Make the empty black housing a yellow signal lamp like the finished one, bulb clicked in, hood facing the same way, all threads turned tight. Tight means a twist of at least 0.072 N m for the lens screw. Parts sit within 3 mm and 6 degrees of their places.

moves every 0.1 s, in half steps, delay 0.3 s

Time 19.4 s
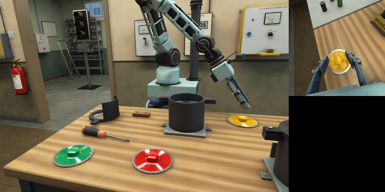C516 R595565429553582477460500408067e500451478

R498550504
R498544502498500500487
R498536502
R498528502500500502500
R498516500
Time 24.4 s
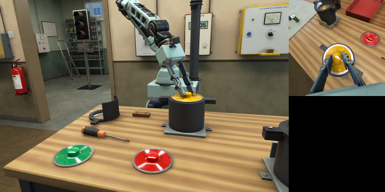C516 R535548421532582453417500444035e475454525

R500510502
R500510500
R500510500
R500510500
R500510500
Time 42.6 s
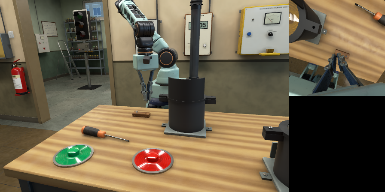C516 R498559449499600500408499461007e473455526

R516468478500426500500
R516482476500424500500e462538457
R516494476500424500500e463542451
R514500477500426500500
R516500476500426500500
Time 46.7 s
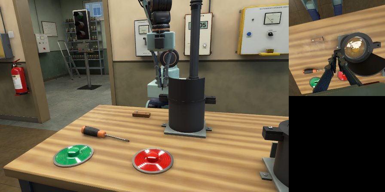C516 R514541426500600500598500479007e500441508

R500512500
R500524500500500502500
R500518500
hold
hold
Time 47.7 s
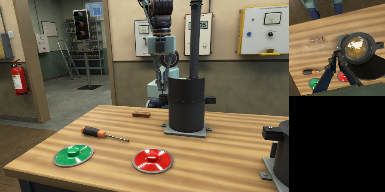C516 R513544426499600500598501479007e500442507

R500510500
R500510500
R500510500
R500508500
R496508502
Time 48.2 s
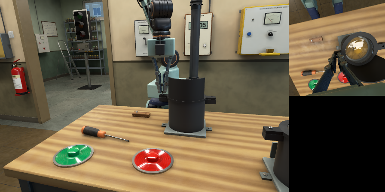C516 R513547426499600500598501479007e499442506

R500500500
R498500500
hold
hold
hold
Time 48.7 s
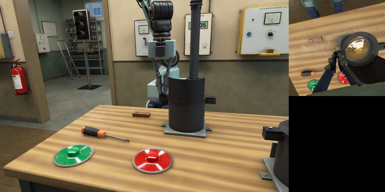C516 R514548426499600500598501479007e498442505

hold
R498500500500536502500
R498500500500576502500
R498500500500600502500
R500500500500612502500
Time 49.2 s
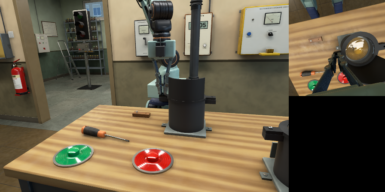C516 R514548426499600500595501469007e500442505

R500500500500616502500
R500500500500618502500
R500500500500618502500
R500502500500618500500
R498502500500616500500
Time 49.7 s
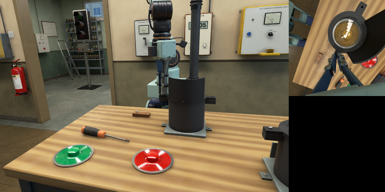C516 R514548426499600500533500406007e511439505

R498502500500616502500
R498502500500616502500
R498502500500618500500
R498502500500616500500e500500498
R498502500500618500500
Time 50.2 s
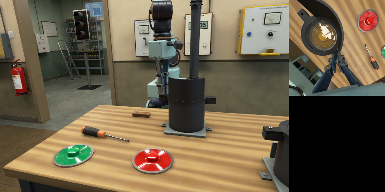C516 R514548426498600500430499429007e517438504

R498502500500618500500
R498502500500616502500
R498502500500616502500
R498502500500616500500
R498502500500616500500
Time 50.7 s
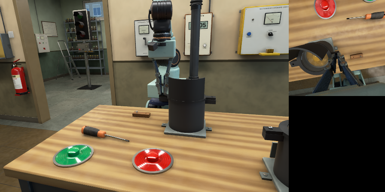C516 R513548426499600500405499532007e518438504

R498502500500618502500
R498502500500618502500
R498504500498616502500
R498504500498618502500
R498504500500616502500
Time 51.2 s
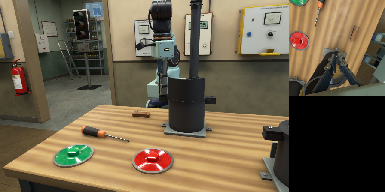C516 R513548426499600500497500600007e520438503

R498504500500608500500
R498504500500596500500
R498504500500558502500
hold
R498504500500502500500
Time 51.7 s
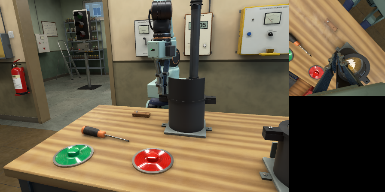C516 R513548426499600500585501553007e522437503

hold
hold
R500500500
hold
hold
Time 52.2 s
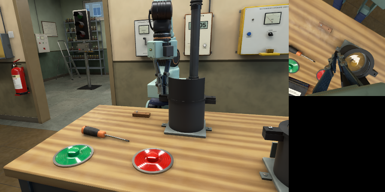C516 R513548426499600500589501546007e522437503

R500500500500500500500
R500500500500500500510
R500500500500500500509
hold
hold
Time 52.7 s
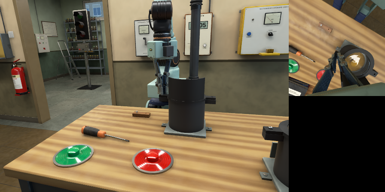C516 R513548426499600500589501546007e522437504

R500500500500498500500
R500502500500470500500
R500502500500432500500
R500502500500404500500
R500500500500390500500
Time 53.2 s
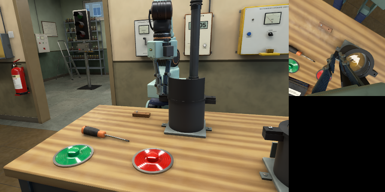C516 R513548426499600500585501553016e522437503

R500500500500386500500
R498500500500384500500
R500500498502382500500
R500500498502382500500
R500500500500384498500
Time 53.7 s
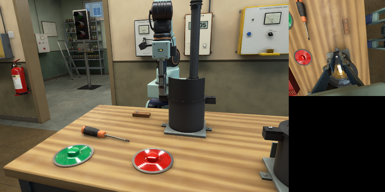C516 R513548426498600499500501600016e522437504

R500500502500384498500
R500500500500384500500
R500500500500382500500
R500500500500384500500
R500500500500384500500e488502499
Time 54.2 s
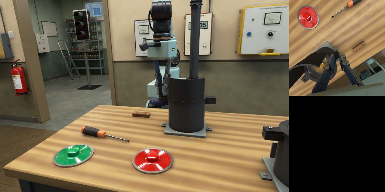C516 R513548426499600500416499554016e521437504

R500500500502380500500
R498500500500384500500
R500500500500384500500
R500500500500382500500
R500500500500382500500
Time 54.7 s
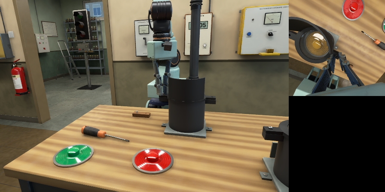C516 R513548426499600500414499448016e519438504

R500500500500382500500
R500500500500384500500
R500500500500384500500
R500500500500384500500e484502501
R500500500500382500500
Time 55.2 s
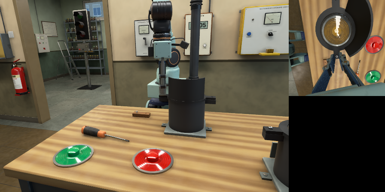C516 R513548426499600500520500402016e517438504

R500500500500390500500
R502500500500400500491
R500500500500434500500
R498500500500476500500
R498500500500496500500
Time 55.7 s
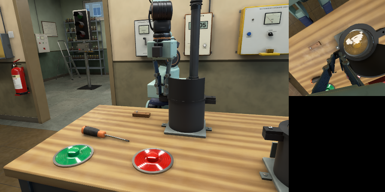C516 R513548426498600500592501460016e514438504

R498500500500502500497
R500500500500530500500
R500500500500568500500
R500500500500594500500
R500500500500610500500
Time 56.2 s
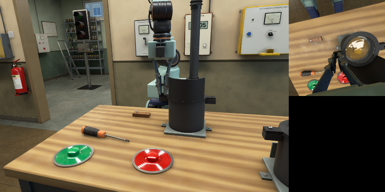C516 R513548426499600500596501471008e513438504

R500500500500616500500
R500500500500618502500
R500500500500618502500
R500500500500618500500
R500500500500618500500
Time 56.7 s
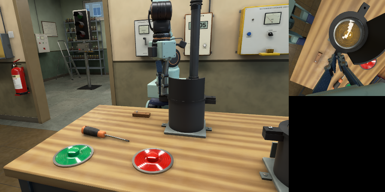C516 R513548426499600500527500404008e517438504

R500500500500618500500
R500500500500616500500
R500500500500618500500
R500500500500618500500
R500502500500616500500
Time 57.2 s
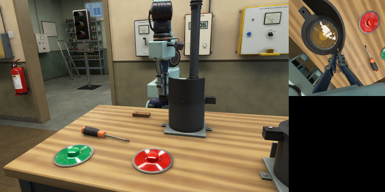C516 R513548426499600500425499433008e519438504

R500502500500616500500
R498502500500618500500
R498502500500618502500
R498502500500618502500
R498502500500618500500e496500500
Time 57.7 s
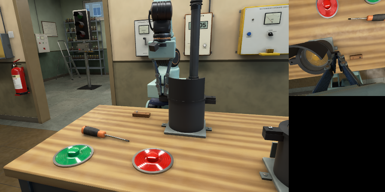C516 R514548426499600500404499527008e520437503

R498502500500616500500
R498502500500618502500
R498502500500618502500
R498502500498616500500
R498502500498616500500
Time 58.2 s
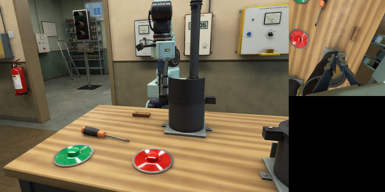C516 R514548426499600500482500598008e521438503

R498502500500612502500
R498502500500600502500
R498502500500566500500
R498502500500528500500
hold
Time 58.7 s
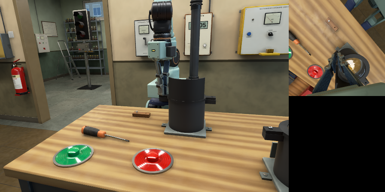C516 R514548426499600500583501556008e522437503

hold
R498502500500498500508
hold
hold
hold
